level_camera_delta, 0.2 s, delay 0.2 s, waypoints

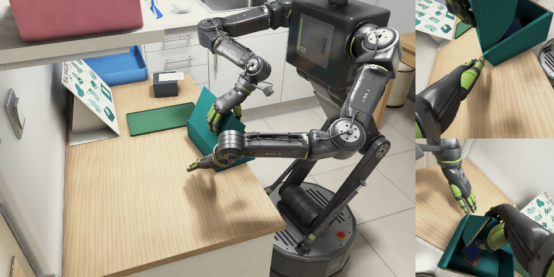R 42 654 956, -6 100 -1, -92 -6 -38, 50, tips 15 18 124, 21 82 125, 4 84 125, -12 84 122, -27 82 109. L 9 754 807, 6 99 -8, 58 -10 -81, 30, tips 56 -104 74, 27 -144 97, 4 -153 102, -17 -145 97, -40 -123 85. Base. Camera 1589, -2 59 81, 100 3 0

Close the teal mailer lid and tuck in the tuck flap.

R494500498501500498504t501498500i500503500m500503500r500504500l500504500 L494500498500501499499t499499500i500500500m500500500r500500500l500501501 B500500500
